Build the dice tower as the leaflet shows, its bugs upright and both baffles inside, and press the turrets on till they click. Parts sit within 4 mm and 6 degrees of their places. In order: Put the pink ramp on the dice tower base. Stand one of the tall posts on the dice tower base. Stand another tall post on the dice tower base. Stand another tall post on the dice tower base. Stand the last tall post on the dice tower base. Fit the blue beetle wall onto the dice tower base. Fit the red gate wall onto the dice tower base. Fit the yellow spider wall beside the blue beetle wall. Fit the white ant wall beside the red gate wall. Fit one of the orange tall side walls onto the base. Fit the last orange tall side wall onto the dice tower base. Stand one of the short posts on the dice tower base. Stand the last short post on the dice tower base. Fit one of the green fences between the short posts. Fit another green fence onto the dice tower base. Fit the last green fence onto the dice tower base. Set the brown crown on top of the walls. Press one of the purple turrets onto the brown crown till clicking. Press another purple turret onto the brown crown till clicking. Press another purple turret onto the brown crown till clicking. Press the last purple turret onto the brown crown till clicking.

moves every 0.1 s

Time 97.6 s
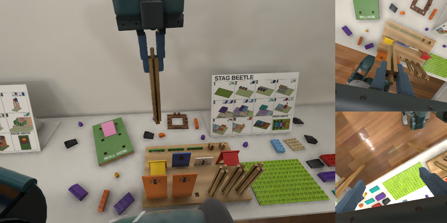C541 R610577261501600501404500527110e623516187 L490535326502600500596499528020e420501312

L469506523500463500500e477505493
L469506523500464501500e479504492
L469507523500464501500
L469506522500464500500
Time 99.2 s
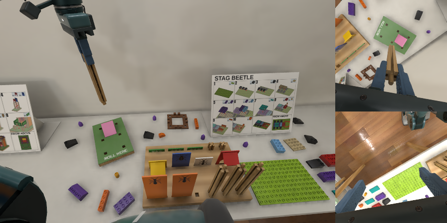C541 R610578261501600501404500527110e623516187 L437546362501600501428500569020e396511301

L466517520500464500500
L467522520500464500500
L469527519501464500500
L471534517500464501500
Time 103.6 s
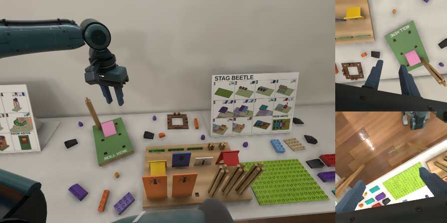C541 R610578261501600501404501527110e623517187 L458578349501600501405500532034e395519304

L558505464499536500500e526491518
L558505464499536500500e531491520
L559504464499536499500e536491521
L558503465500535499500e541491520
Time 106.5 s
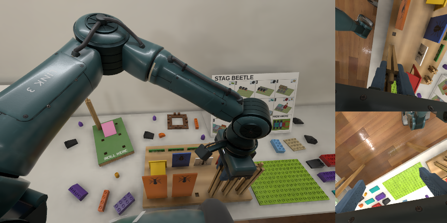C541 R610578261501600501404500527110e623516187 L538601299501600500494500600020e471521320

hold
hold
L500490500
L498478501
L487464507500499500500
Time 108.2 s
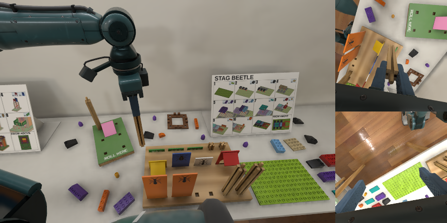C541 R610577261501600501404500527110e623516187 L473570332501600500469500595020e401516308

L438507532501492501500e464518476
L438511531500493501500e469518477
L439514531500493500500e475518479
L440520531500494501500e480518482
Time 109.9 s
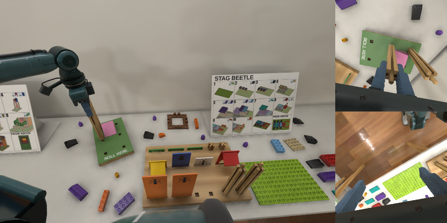C541 R610578261501600501404500527110e623516187 L423596358501600501455499589020e383532294

L500510501
L500507500
hold
hold
hold
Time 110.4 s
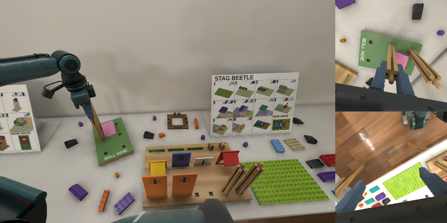C541 R610578261501600501404500527110e623516187 L423598358501600501455499589020e383533294

L500504500
L500507500500500500514
L500507500
hold
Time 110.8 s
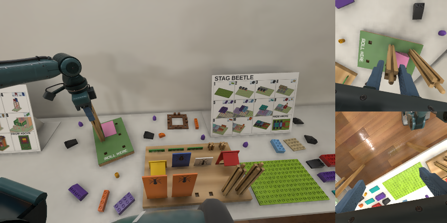C541 R610578261501600501404500527110e623516187 L423601358501600501455499589034e383533294

hold
hold
hold
L500490500
L500479500
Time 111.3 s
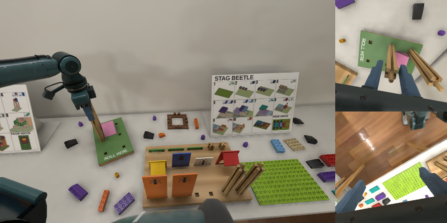C541 R610578261501600501404500527110e623516187 L423598358501600501455499589034e383533294

L503463499500501500500
L508454496500502500500e501487499
L525457489500503500500e504484502
L542469481499505500500
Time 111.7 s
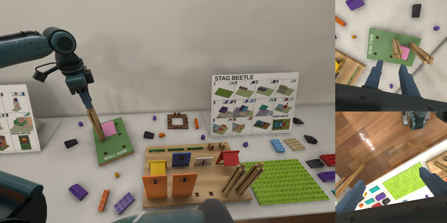C541 R610577261501600501404501527110e623516187 L430581355501600502458499591034e383529294

L554482475499506500500
L559491473500507500500
L560498472500508500500
L561501472499508500500e525486523
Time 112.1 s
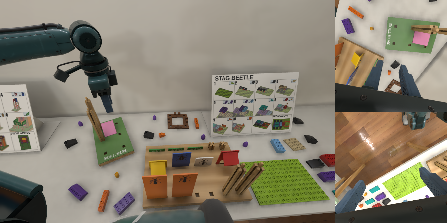C541 R610577261501600501404501527110e623516187 L451578345501600502467499594034e390524300

L561503472499508500500e531484525
L560504472500509500500e536485526
L560504472500509499500e540487525
L560503473499508499500e545488525
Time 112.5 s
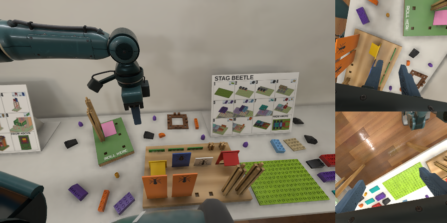C541 R610578261501600501404501527110e623516187 L479579332500600501480499598034e404518311

L561503473499508499500e551490524
L561503473500508499500e555492521
L561503473500507499500e558493517
L561503473500506499500e561493512
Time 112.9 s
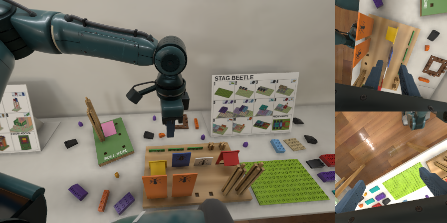C541 R610578261501600501404501527110e623517187 L504580320500600500490500600034e427514320

L561503473500504499500
L562503473500502499500
L561503474500501500500
L560504474e563502493
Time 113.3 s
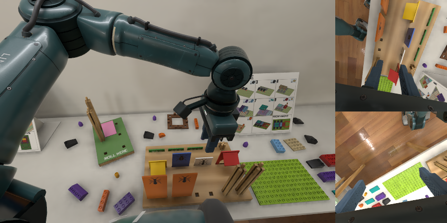C541 R610577261501600501404501527110e623516187 L530582309500600500494500600034e454513322

L558507475e560503488
L554510477e554507486
L540512484e539510489
L524512491e523509493
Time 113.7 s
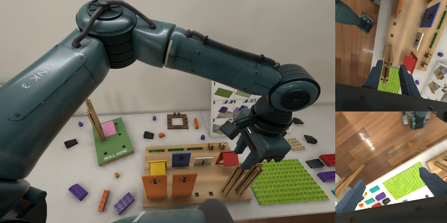C541 R610578261501600501404500527110e623517187 L549586300500600500494500600034e476516317

L511508497e509505497
L503503500500500499500
L500500501
hold
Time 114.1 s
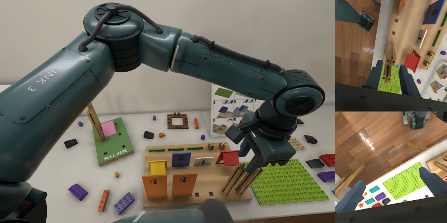C541 R610577261501600501404500527110e623517187 L551587299501600500494500600034e479517316

L500503500
L500518500
L500534500
L500535500
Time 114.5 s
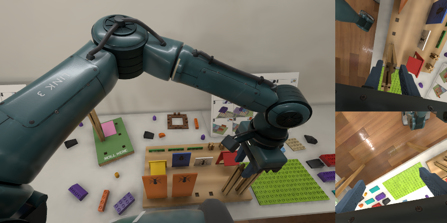C541 R610577261501600501404500527110e623516187 L551597299500600500494500600034e480521316

L500524501
L500511500e502504500
L500504500e501498499
hold
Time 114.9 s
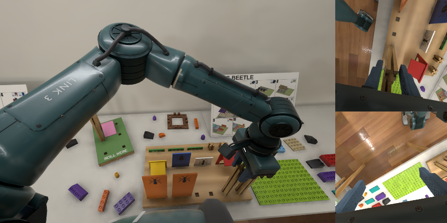C541 R610578261501600501404500527110e623516187 L551601299501600500494500600034e481524317

L500500500500500500467
hold
hold
hold
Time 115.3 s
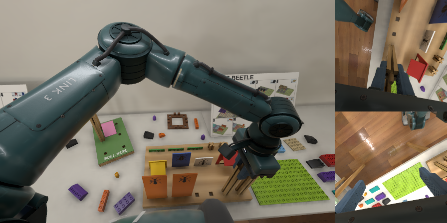C541 R610578261501600501404500527110e623516187 L551601299501600500494500600020e481524317

hold
hold
L500490500
L498477501
L492459506500499500500
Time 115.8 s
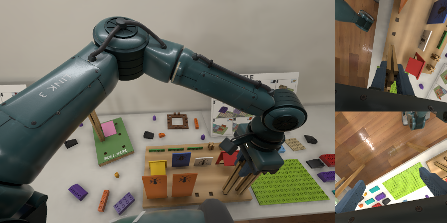C541 R610578261501600501404500527110e623516187 L550595300501600500494500600020e480522317

L483448512500498500500
L469450521500496500500e461473506
L457459529500495500500e451477508
L449468535499494500500e444484508
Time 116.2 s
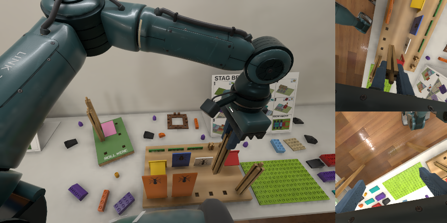C541 R610578261501600501404500527110e623517187 L536575309502600500488500599020e465512319

L446475537499494501500e442490506
L444481538500493501500e443495502
L444484538500493501500e444498499
L442488539500493501500e445502496
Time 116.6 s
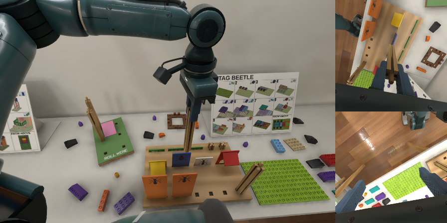C541 R610578261501600501404500527110e623517187 L513567325501600500478500598020e440509320

L442493540500492501500e448505494
L443498540500492501500e452508492
L443502541500493500500e457511491
L443506541500493500500e460513490
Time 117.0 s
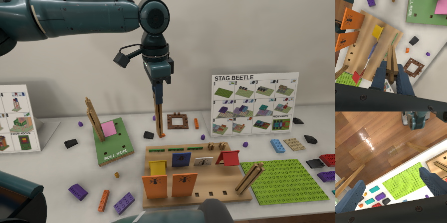C541 R610578261501600501404500527110e623516187 L489567342502600500468501595020e420512317

L444510541501493500500e466514490
L445514540501493501500e472514491
L445518540500494501500e476516492
L446521540500494501500e482514494
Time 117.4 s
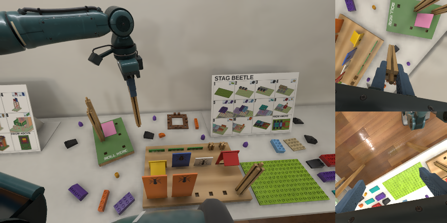C541 R610578261501600501404500527110e623516187 L466573359501600500459501591020e407518313

L447524540500495500500
L448526539501497500500
L449528539
L451529537501499501500
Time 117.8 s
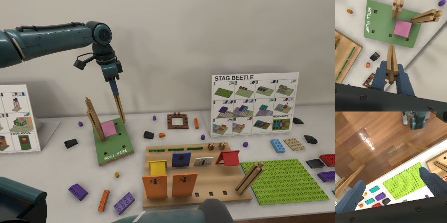C541 R610578261501600501404500527110e623516187 L445584375502600500455501590020e403525312

L455529535e506513507
L468526526
L481520516
L493511507
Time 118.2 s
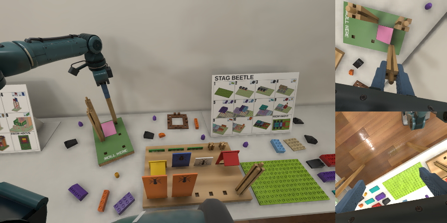C541 R610577261501600501404500527110e623516187 L432594384501600500455500589020e405530314

hold
L501500500
hold
hold
hold
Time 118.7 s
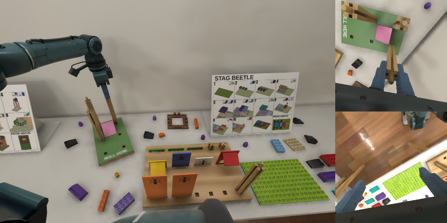C541 R610577261501600501404500527110e623516187 L432594384501600501455500589020e405531314

L500503500
L500507501
L500510501
L501510500
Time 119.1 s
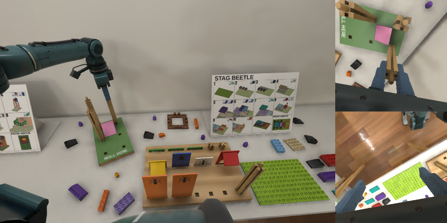C541 R610578261501600501404500527110e623516187 L432597385501600500455500589020e405532315

L501506500
L500503500
hold
hold
L500504500
